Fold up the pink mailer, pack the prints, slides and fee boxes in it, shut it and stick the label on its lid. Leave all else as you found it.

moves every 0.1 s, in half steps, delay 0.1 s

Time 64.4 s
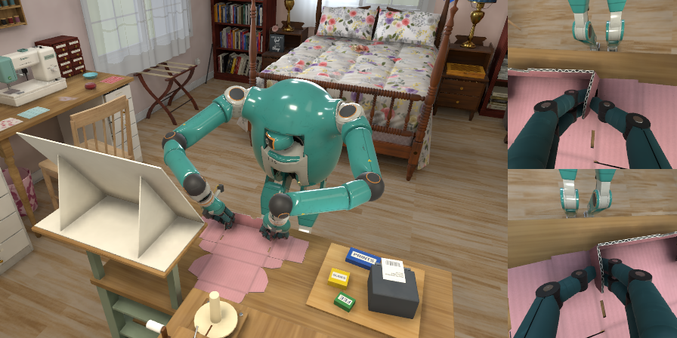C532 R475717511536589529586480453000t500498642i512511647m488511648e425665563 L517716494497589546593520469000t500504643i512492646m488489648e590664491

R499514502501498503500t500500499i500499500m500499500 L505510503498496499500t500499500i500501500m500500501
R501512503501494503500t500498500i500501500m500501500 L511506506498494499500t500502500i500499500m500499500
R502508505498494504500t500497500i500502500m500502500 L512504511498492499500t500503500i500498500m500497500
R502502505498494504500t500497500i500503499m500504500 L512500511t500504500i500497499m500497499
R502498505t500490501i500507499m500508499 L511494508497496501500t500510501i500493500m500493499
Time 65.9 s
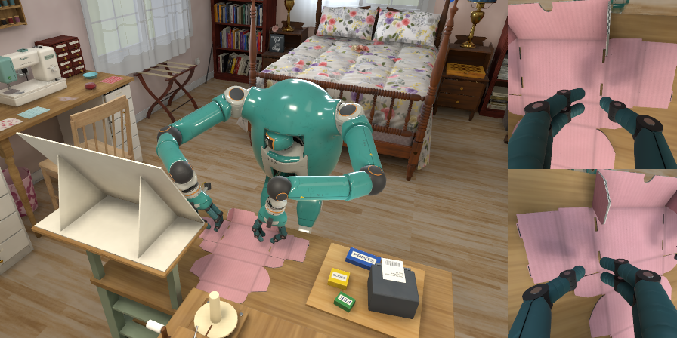C532 R460709495536593498587465464020t500481646i512518646m488518647e419661568 L509707478489598516593516467020t500519645i512482647m488482647e588656489

R449498473476504494500e479500527 L469498465480500503500
R466498482484502496500 L480498478487500502500e488488498
R484498492492500498500 L490498490
R496500498 L497500496497500501500
hold
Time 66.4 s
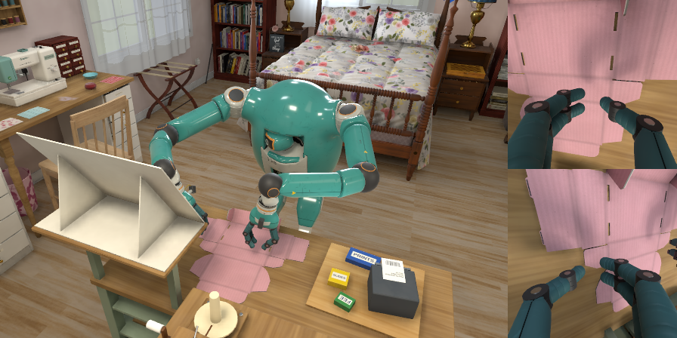C532 R453708491539591486585458468020t500481646i512518646m488518647e416661572 L504706473487599505593514466020t500519645i512482647m488482647e584654489

hold
R502510501499500497500 L499510502499500497500
R503522499 L501522503498498495500
R505534498498498495500 L500534504498498492500
R505540498497496494500 L497542505497498489500
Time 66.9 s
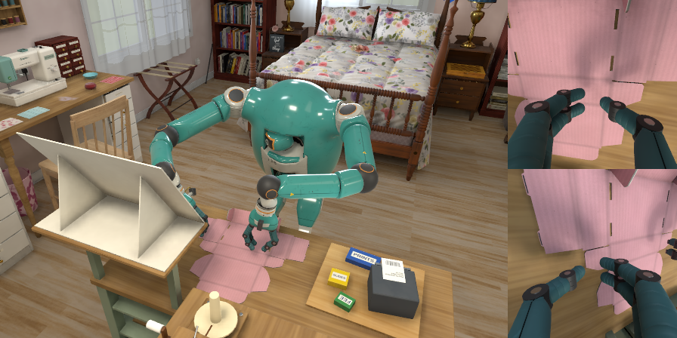C532 R453712490542590485584456469020t500481646i512518646m488518647e417664573 L504710473490599504594510466020t500519645i512482647m488482647e583655489

R508538498498498495500 L498542504498498492500
R508530498 L499538502498498495500
R514518496 L500530500
R518514496 L499526502
R519512494t500496501 L499530502t500501501
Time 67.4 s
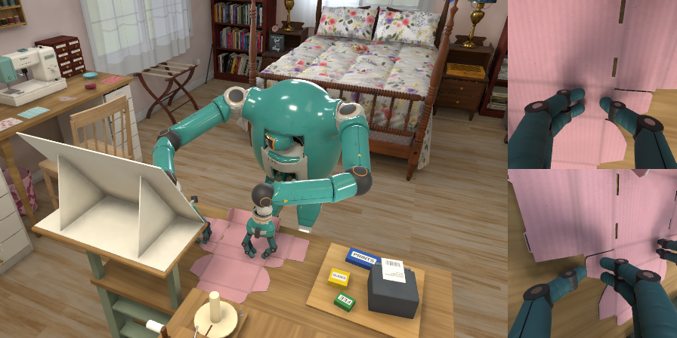C532 R456718490544588484583453470017t500484644i512518646m488518647e418667572 L504717473495600501594505467020t500518644i512482647m488482647e580658490

R519510494t500495502 L499532502
R517510493501498498500t500494502 Lt500501501i500502499m500502499
R517512493t500495502 Lt500497500i500504499m500504499
Rt500496502 L499532502t500495499i500506498m500505498
Lt500494499i500507498m500506498
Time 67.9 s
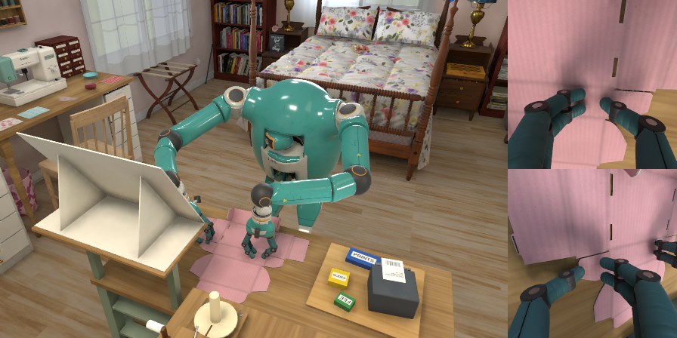C532 R458717489543589485584454470021t500480644i512518646m488518647e419667571 L504718473496600501594504468017t500518643i512484646m488485646e579658490

Rt500498503
Lt500495500
Li500501500m500501500
Lt500497501m500499501
R514516494 Li500499501
R514512494
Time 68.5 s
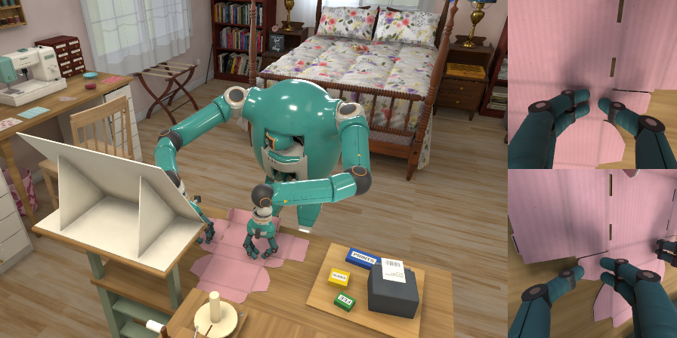C532 R458717489543589485584455470021t500480646i512518646m488518647e419667571 L505718473496600501595504468011t500516642i512489644m488489644e579658490

R514510494t500499502 Lt500498502i500498501m500498501
R514508494 Lt500499502m500497501
R514504496
R512502495t500502500 Lt500500502i500497501m500497501
R511500497t500504499
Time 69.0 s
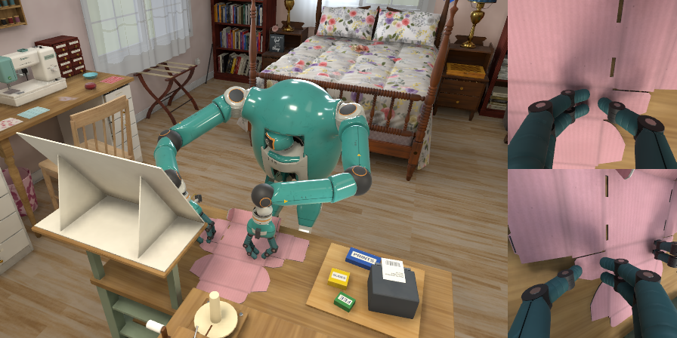C532 R459716489543589485584455471025t500477648i512518646m488518647e419667570 L505718473496600501595504468011t500516642i512488644m488488645e579658490

R509496496t500505499 Lt500501502m500497501
R509492496t500507498
R510488494498500495500t500509498
R510486494498500492500t500510497 Lt500500502
R513486493497500489500t500512496 Lt500499501m500499500
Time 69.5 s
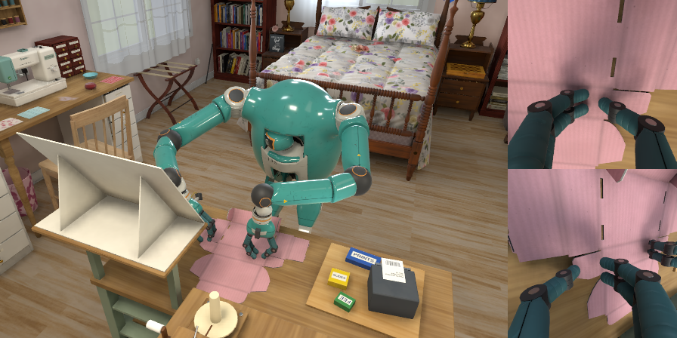C532 R459713489545588484583453471027t500474648i512518646m488518647e419666571 L504718473496600501595504468013t500517643i512487645m488487645e579658490

R514488494496500486500t500513496 Li500499500
R515490492497498489500t500514495 Lt500498501
R517494493498498492500t500515495
R517500493498500492500t500516495 Lt500497501i500501500m500501500
R515506492t500515496 Lt500496500
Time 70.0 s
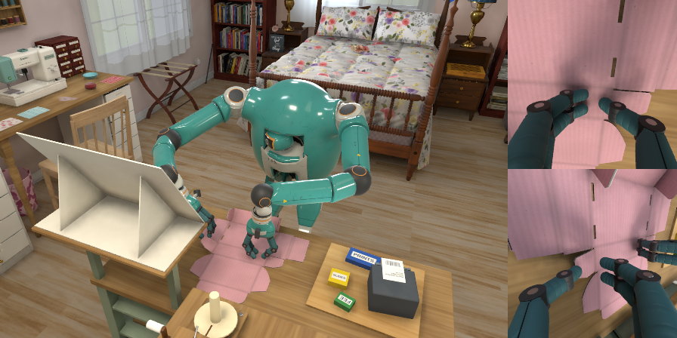C532 R460710489549585482580448471023t500478645i512518646m488518647e418666572 L504718473496600501595504468013t500517642i512487645m488487645e579658490

hold
Rt500512497
hold
Rt500508499 Lt500497501
Rt500503501
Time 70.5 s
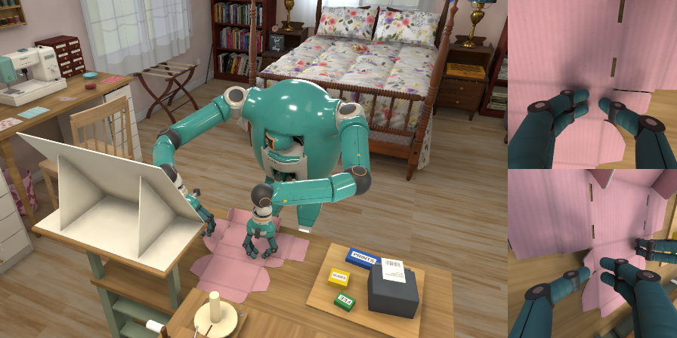C532 R460709489550585482580447472010t500491641i512518646m488518647e418666572 L504718473496600501595504468013t500517642i512488645m488488645e579658490

Rt500495504
Rt500488506
Rt500483508 Lt500498501i500500501m500499500
R506516497t500480509
R510514494500500496500t500478509
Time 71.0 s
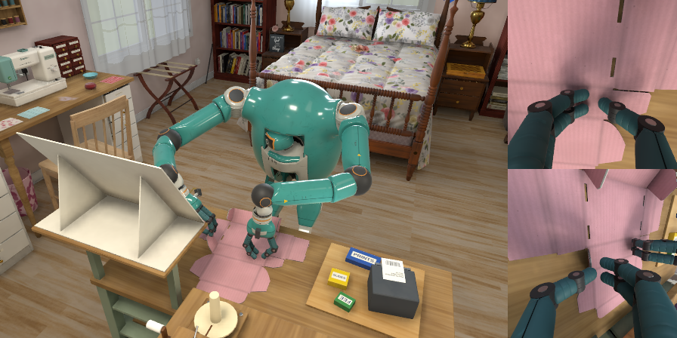C532 R461708488551584482579445472005t500496639i512518646m488518647e418666571 L504718473496600501595504468012t500517642i512488645m488488645e579658490

R515512492498500490500t500477509e504508502 Lt500498501i500499500
R529510488496500482500t500477508e505516503
R541512483493498478500t500479507
R552524480494498481500t500480506
R553536481498500487500t500477507
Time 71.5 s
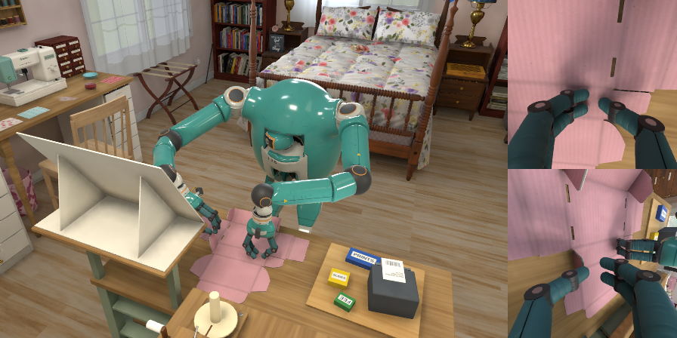C532 R467705486562576478572435475013t500488642i512518646m488518647e419668572 L504718473496600501595504468013t500516642i512487645m488487645e579658490

R545550483t500473508
R532558487503500504500t500471508 Lt500498501m500501500
R525538486502500508500t500496501 Li500501500
R516538491506500514500t500503499 L496526503
R514544494507500517500t500504499 L496518503503500506500
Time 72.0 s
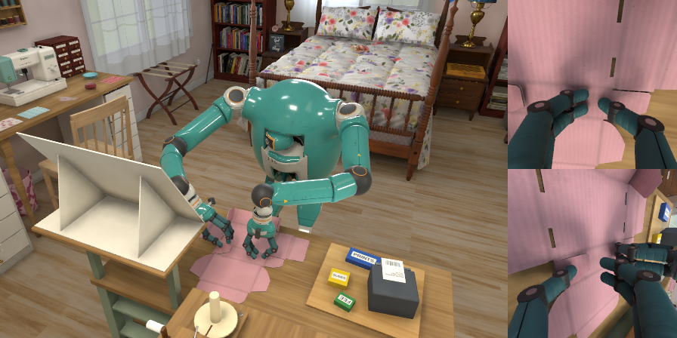C532 R476713483560577479573436475029t500472648i512518646m488518647e424673568 L505718473496600501595504468012t500516642i512487645m488487645e579658490

R516542495508500518500t500500501 L502506501505500512500
R515538497508500515500t500495502 L513488498507502517500i500499500
R514534499507498513500 L523474494508502520500t500504503i500494502m500494502
R508528502504498509500t500486505 L520476492506500514500
Rt500483506 Lt500504502
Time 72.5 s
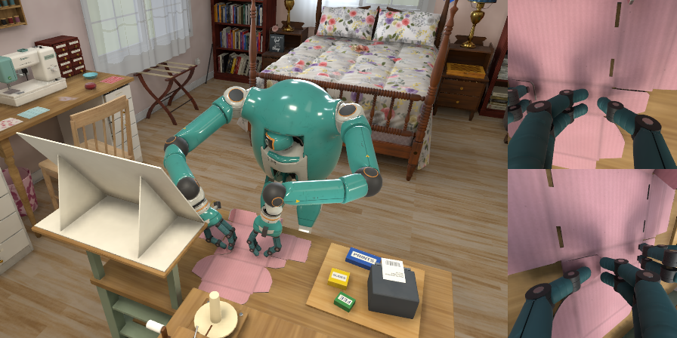C532 R477717482548586483581449472012t500489642i512518646m488518647e427670563 L508714473485599505593516467015t500517645i512485645m488485646e588659489

Rt500481507
R499502497500500500500t500480507 L499502497
Rt500478507
Rt500480506
Rt500485504
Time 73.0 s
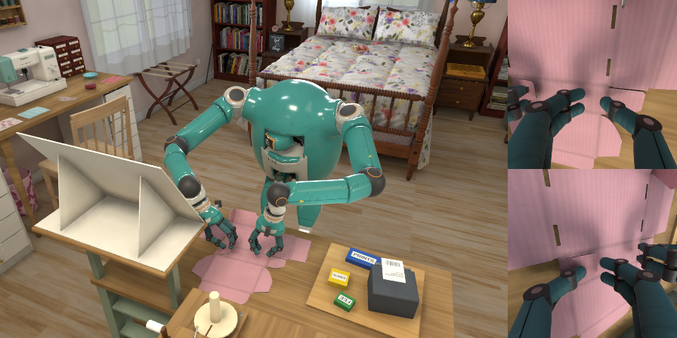C532 R477716481547586483582450472019t500483645i512518646m488518647e427669562 L508713472484598506593517468020t500519646i512482646m488482647e590658489

Rt500485504
L501502498
R498528504503500504500 L518496492503500511500
R502544505506500506500t500485503 L542488484508500523500
R504546505507500508500 L558488481510500528500
R506542506507500508500 L561492478511500531500
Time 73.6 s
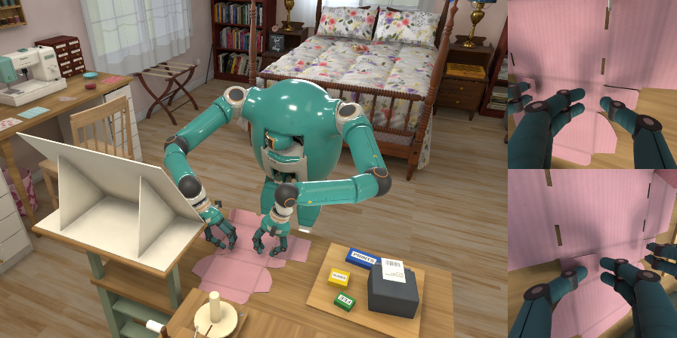C532 R477717481546587483583451472015t500486643i512518646m488518647e427669562 L512711471476597508591526468020t500519646i512482646m488482647e597659490

R509538505506500506500t500478507 L551496482509500525500
R509538505t500476508 L534498487507502517500
Rt500474508 L515500492504502509500
Rt500473509 L506502494
Rt500472509
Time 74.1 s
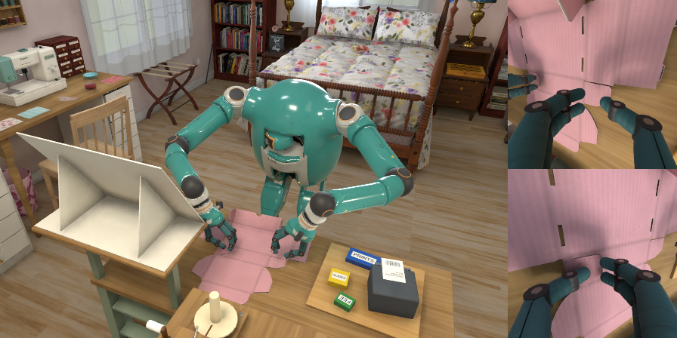C532 R477717481541590484585456470012t500489641i512518646m488518647e428668561 L523709468457589515584545470020t500519646i512482646m488482647e614662493

R509538505504500500500t500471509
Rt500471509
Rt500469509
hold
Rt500468508 L498502495
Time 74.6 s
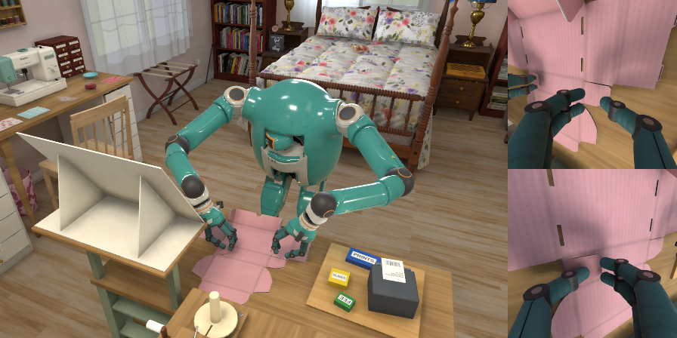C532 R477717481541590485585456470014t500487642i512518646m488518647e428668560 L523709468457589515584545470020t500519646i512482646m488482647e614662493

Rt500468508
Rt500467508 L498504495
hold
hold
hold
Rt500467507 L503508495
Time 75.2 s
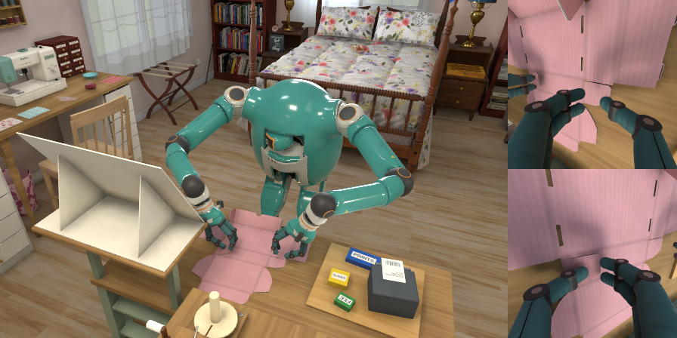C532 R477717481541590484585456470015t500486643i512518646m488518647e428667560 L523709467457589515584545470020t500519646i512482646m488482647e614662493

L508516493
Rt500466507 L512524490501498503500
L511530492
L503526495
L495520497
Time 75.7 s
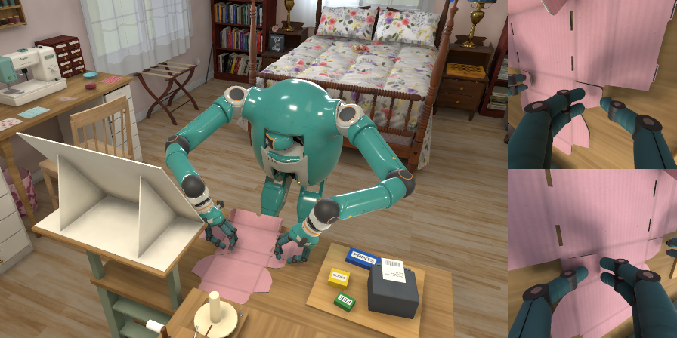C532 R477717481541590484585456470016t500485643i512518646m488518647e428667560 L525715466456589515584546471020t500519646i512482646m488482647e616664495

Rt500466507 L487514500
L483508502
L482506504
L482506504t500501500
L480508503
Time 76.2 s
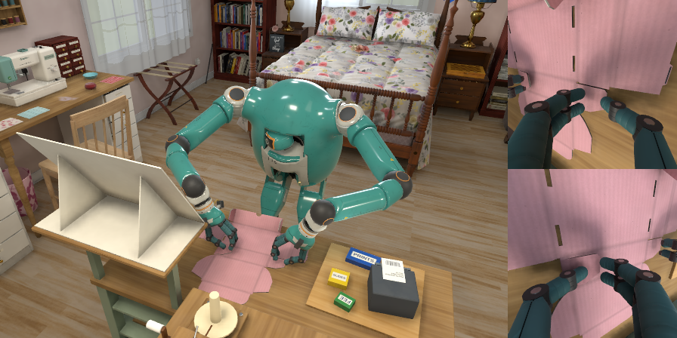C532 R477717481541590484585456470016t500485643i512518646m488518647e428667560 L523716467456589514584546471022t500520646i512482646m488482647e614665494

L482510504
L485510503t500497500
L487512502503502504500t500495499
L487512502t500494499
Lt500493499
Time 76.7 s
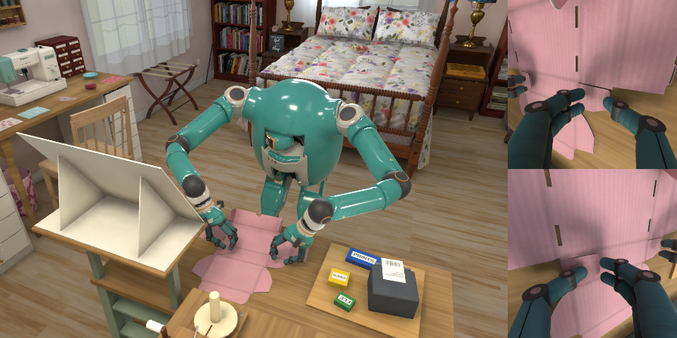C532 R477716481541590484585456470016t500485643i512518646m488518647e429667560 L522715467457589514584545471024t500523646i512482646m488482647e613665494

Lt500493499
Lt500492499
L485510503t500491499
L485508503
L485506503t500490499
L485502503t500489498
L483500502
L483496502t500487497
L485492503t500486496
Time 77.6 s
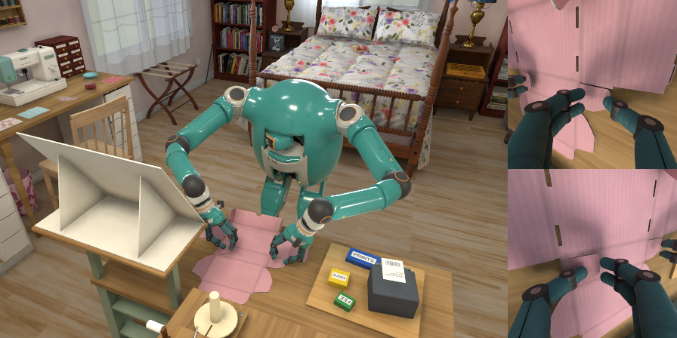C532 R477716481541590484585456470016t500485643i512518646m488518647e428667560 L522715467457589515584545471025t500524647i512482646m488482647e612665494

L485490503t500485495
L482488504t500484495
L482488504502500508500t500483494
L479488505503500511500t500482494
L477488506505502512500e502500501
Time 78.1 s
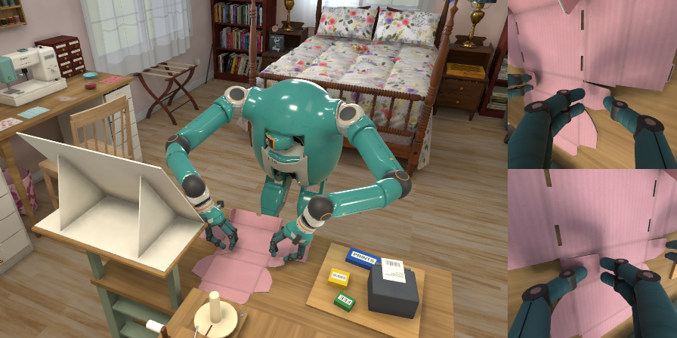C532 R477716481541590485585456470017t500485643i512518646m488518647e428667560 L521711467456589514584546472024t500523647i512482646m488482647e613664494

L474490506506502514500t500482493
L474496506504502514500
L477502506503502511500t500483494
hold
L487514502t500499501
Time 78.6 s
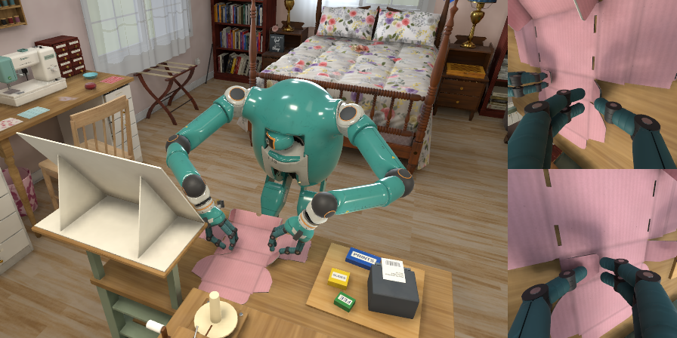C532 R477716481541590484585456470017t500484643i512518646m488518647e429667560 L519707468450585516580553472008t500507639i512482646m488482647e614663494

Lt500508506
Lt500513508
L496512498502500501500t500517509
L494510499504500505500t500520509
L488508501504500509500t500523509
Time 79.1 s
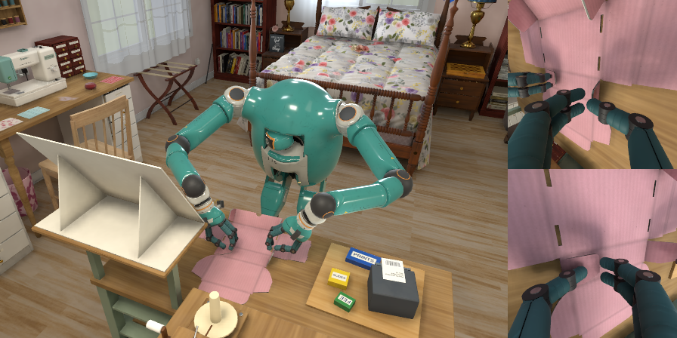C532 R477716481541590484585456470017t500485643i512518646m488518647e429667560 L518706469448583517579555472004t500503639i512482646m488482647e614664494

L478506504506500514500t500524509
L466508509508500518500t500524508
L455518512508500518500t500524507
L452528513507500513500t500525507
L458542511503500504500t500526507
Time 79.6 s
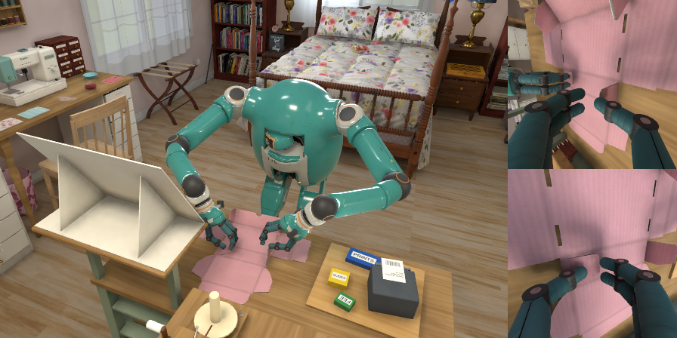C532 R477716481541590484585456470017t500485643i512518646m488518647e429667560 L511704471437574521570567475012t500511642i512482646m488482647e613668495

L466552509500500496500t500527506
R503542506501498494500 L472544505498500492500t500511502
R506536506500498487500 L481534501497500489500t500501500
R505524503497500480500 L491524500498500490500t500498500
R503512504497500476500 L493514501500500491500t500498500
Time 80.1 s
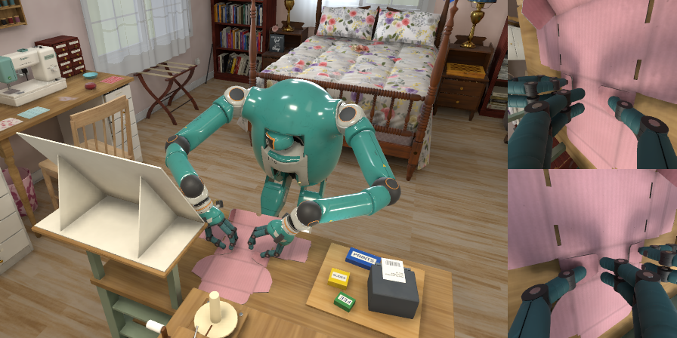C532 R478715481546587483582451472020t500481645i512518646m488518647e428669562 L503712474440577520573563475030t500528648i512482646m488482647e605671494

R495498504501500480500t500473504 L498496499502500492500t500498500
R485484508508500489500t500477503 L507478495506500492500t500498500
R469478511517500498500t500482502 L523468487512502486500t500496499
R463478510525498504500t500493500 L534470484516502479500t500496499e482458486
R465486506529496509500t500514498 L534484484517502473500t500495498
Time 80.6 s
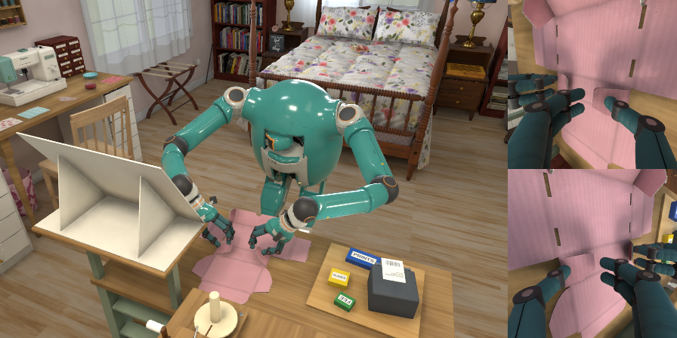C532 R474710483555583489577445468045t500456650i512518646m488518647e427666561 L506707472450582526580556477025t500524647i512482646m488482647e602664491

R472496505532494513500t500522497 L528496486517504468500
R483506502533494515500t500520496 L515506492517506468500t500497499
R491516500533492520500t500512497 L505512496515508467500
R496524498532490521500m500495499 L500518496512508465500
R496530500529492522500m500491499 L497518496510508469500
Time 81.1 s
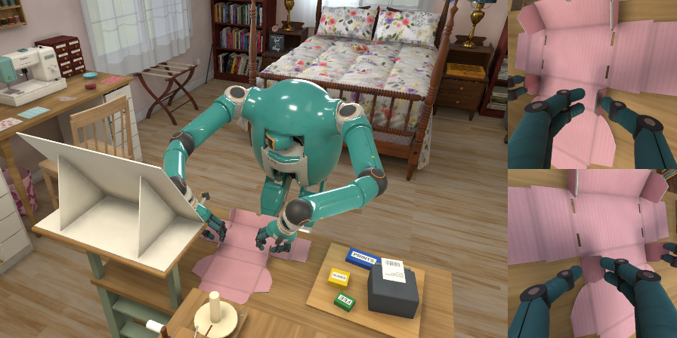C532 R469708484545588514584463460027t500478646i512519647m488525648e437659550 L512707470473588539591536480021t500519645i512482646m488482647e589658489

R501522498520494518500t500501500m500492499 L496516498506508476500
R503512499512494511500 L497512501504506484500
R502508501506496506500m500496499 L499508502502502492500
R498502499500500500500m500500499 L499498497498498504500
Rm500502500
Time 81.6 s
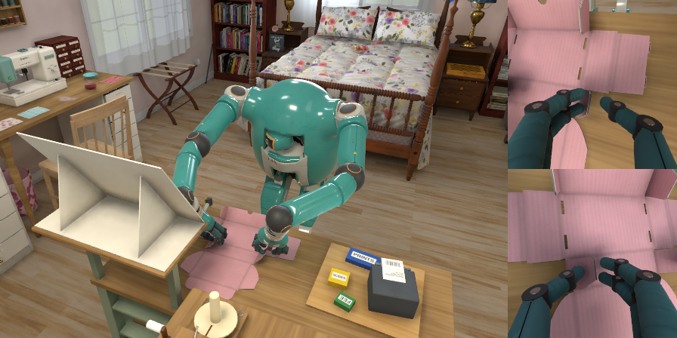C532 R468712484535589529589479459019t500481645i512518646m488515646e451655542 L512710469493589545595519476021t500519645i512482646m488482647e574656491

Rm500503501 L503500499
hold
hold
R496500503497502501500 L496502503
R492496507493504501500 L494502503497502501500
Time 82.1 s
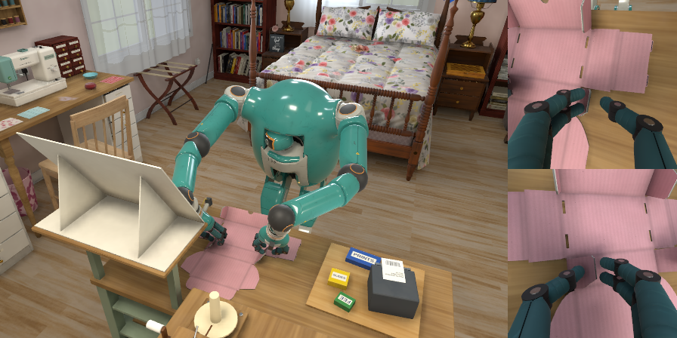C532 R468712484535589529589479459020t500481645i512518646m488517647e450655542 L512709469490589544595521477021t500519645i512482646m488482647e576656490

R483494511489504503500 L486502506495502502500
R478494515488504505500 L480504508493502501500
R475496514490502506500 L477504508491504500500
R474500511493500505500 L477502508490504502500
R480502508495498504500 L479502509492502502500
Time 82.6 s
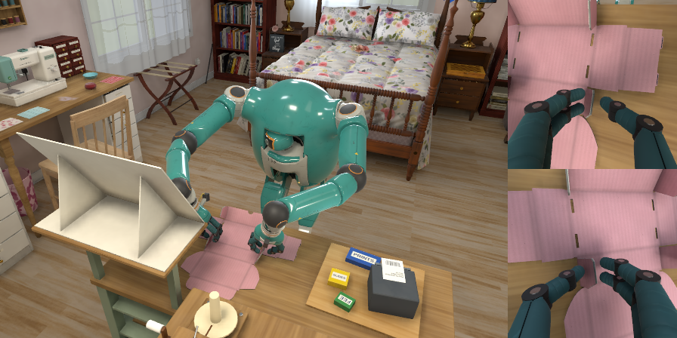C532 R462710487531593519589479459020t500481645i512518646m488517647e436657551 L507709471491592538594520473021t500519645i512482646m488482647e575656490

R486504506 L482504508493502501500
L486504506493502501500
L488502505
R500500500
hold
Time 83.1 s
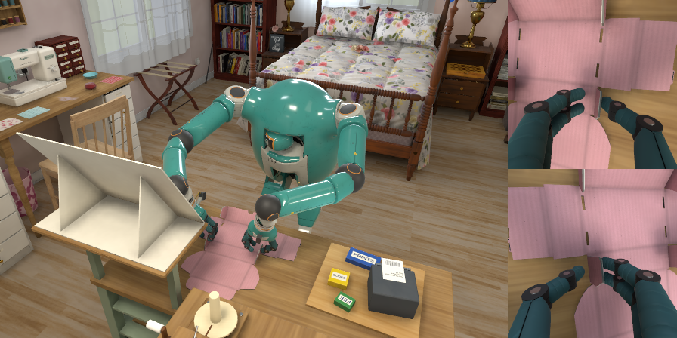C532 R460711488530594518589480460020t500481645i512518646m488517647e434657552 L503710472490594533593520471021t500519645i512482646m488482647e574656491

hold
hold
hold
L501500503
hold
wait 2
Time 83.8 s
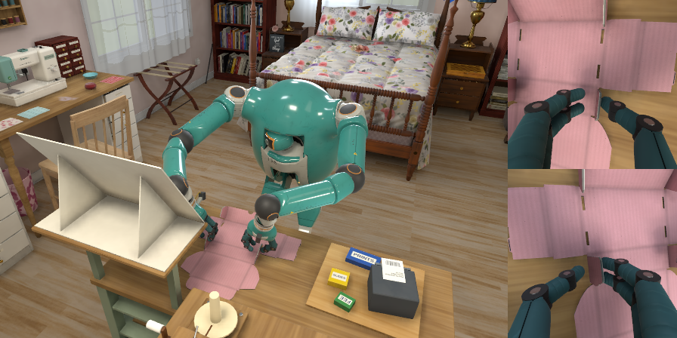C532 R460711488530594518589480460020t500481645i512518646m488517647e434657552 L503710473490594533593520471021t500519645i512482646m488482647e574656491

Rt500505500i500495500m500494500 Lt500495500i500505500m500505500
hold
Rt500505500m500494500 Lt500495500i500505500m500505500
Rt500505500i500495500m500494500 Lt500495500i500505500m500505500
Rt500505500i500495500m500494500 L500500500t500495500i500505500m500505500
Rt500505500i500495500m500494500 Lt500495500i500505500m500505500
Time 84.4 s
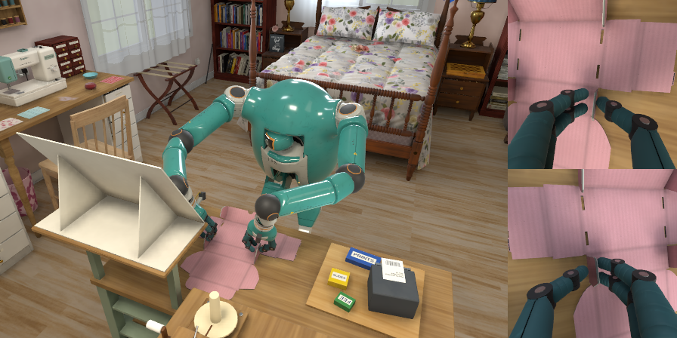C532 R460711488530594518589480460009t500486645i512513647m488511647e434657552 L503710473490594533593520471010t500514645i512487647m488487647e574656491

Rt500505500i500495500m500495499 Lt500495500i500505500m500506500
Rt500501500i500495500m500498499 Lt500495500i500505500m500506500
Rt500501500i500497500m500498499 Lt500496498i500503498m500503498
Rt500509495i500495497m500492496 Lt500488493i500509495m500509495
Rt500518491i500489494m500486493 Lt500481488i500514492m500515491
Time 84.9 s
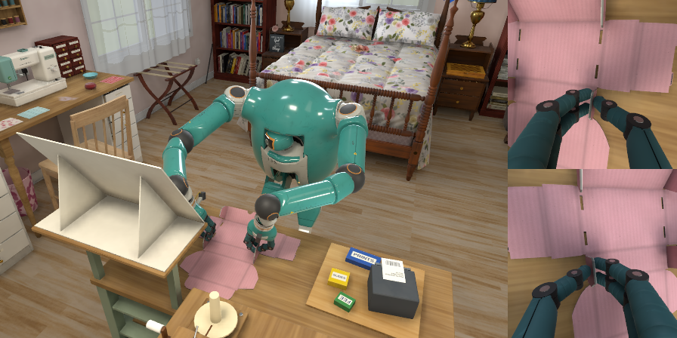C532 R460711488530594518589480460001t500490646i512508647m488507647e434657552 L503710473490594533593520471000t500509646i512492647m488492648e574656491

Rt500523487i500485492m500481491 Lt500479488i500515492m500516492
R502500501496500503500t500521488 L502500501497500501500t500480489i500515493m500516492
R504498505494500503500 L503498504492502502500
R507494508486502506500t500520489 L507496508484502505500
R511492513475502509500 L512494511475500509500
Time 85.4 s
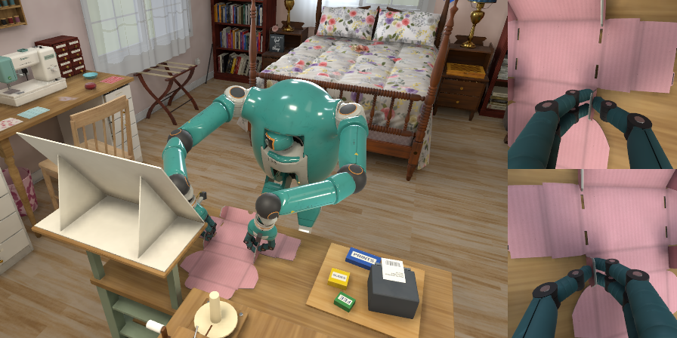C532 R460711488528595515590480461000t500492645i512507646m488506647e431658555 L504710473489595529593520469000t500507644i512493646m488493646e578656490

R515492519469502511500 L515494515468502513500
R516494520467504512500 L516494517467502514500e568494496
R516496520466504513500 L516496517467502514500
R517498523466502513500 L516498517466502513500
R517500523466502513500e467500544 L516500517466502513500
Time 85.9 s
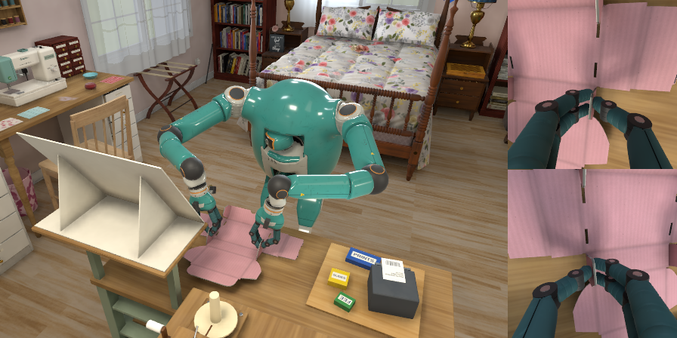C532 R464709492517598488591480464000t500492645i512507646m488506647e421659566 L507708476479598504590521462000t500507644i512493646m488493646e593656489

R518502521467502512500 L516500517466502513500
R518504521467502512500 L516502517466504513500
R518506521468502513500 L516504517468504513500
R515508522474502511500 L516506517474502511500
R514510521483500507500 L513508518482500508500
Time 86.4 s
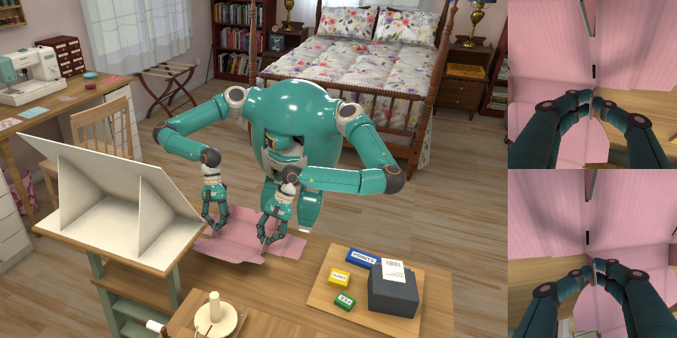C532 R469709498503589455593481469000t500492645i512507646m488506647e414661577 L512709481465590472586519453000t500507644i512493646m488493646e608658491

R512512520491500504500 L510510519491500504500
R509514521 L508512520
R508520520 L508516520497500501500
R508526520 L508522520
R507532517 L508528518
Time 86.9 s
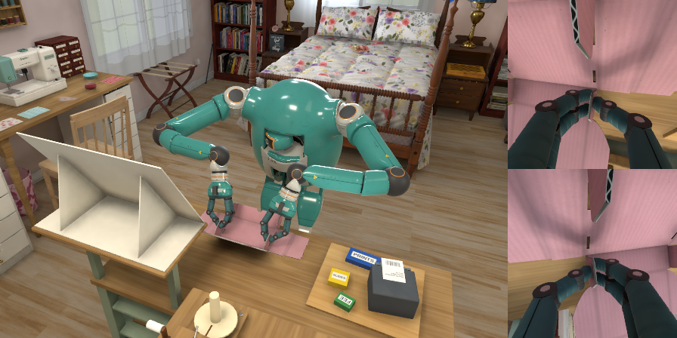C532 R471711502501586449594481470000t500492645i512507646m488506647e413664579 L514711485462586466586519452000t500507644i512493646m488493646e610660492

R505536516 L508532515
R502534510t500517491i500483491m500480489 L504528509
R500524504 L503520504t500483491i500517492m500517492
R499520502 L502516501
Rt500515493i500481490 Li500518490
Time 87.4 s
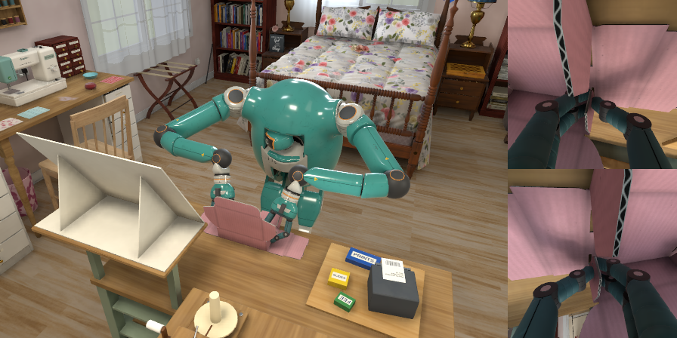C532 R473716506501586449594481471000t500495643i512508647m488507647e413667581 L515715489462586465586519452000t500506643i512492647m488492646e611663493

hold
hold
L497506501504500497500t500488494i500514493m500514494
L493506501t500496498i500505498m500505498
L486504504504502497500t500501500i500499500m500499500
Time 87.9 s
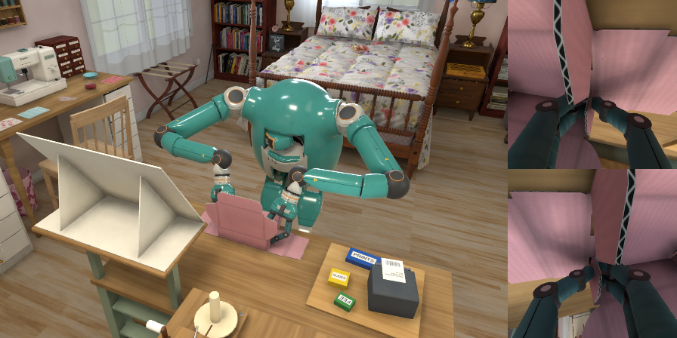C532 R473716506501586449594481471000t500495643i512509647m488507647e413667581 L515716489462586466586519452000t500506644i512492647m488492646e611663493

L483502507t500502500i500498500m500498500
Rt500514493i500480489m500479489 L480498508505500498500t500503500i500498499m500496500
L483492507505500498500t500504500i500498499m500495500
L493480501506502497500t500513500i500489498m500488500
L502468496508500498500t500522500i500480498m500481500
